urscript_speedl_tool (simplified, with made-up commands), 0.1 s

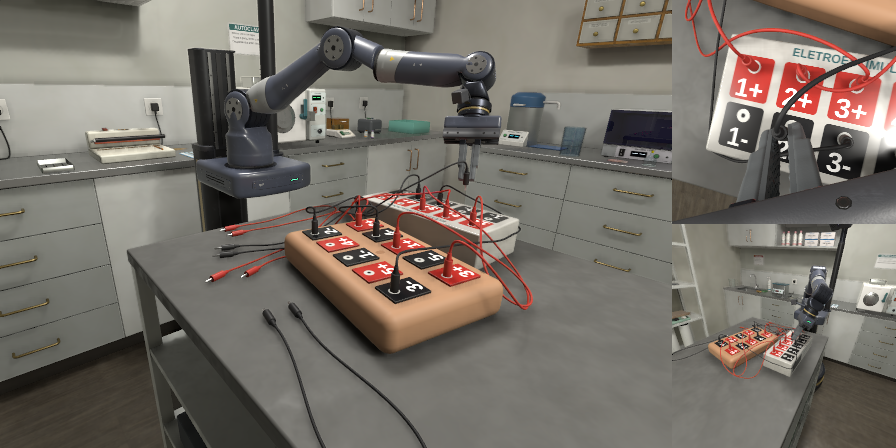R 277 168 785, -12 90 -41, -93 5 37, 10. Base. Camera 1170, 1 34 94, 100 -2 0

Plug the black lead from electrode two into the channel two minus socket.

speedl(in_tool([-0.040, 0.002, 0.055, -0.04, 0.31, -0.19]), a=5)
rq_move(255)
set_base([0.000, 0.000, 0.00])
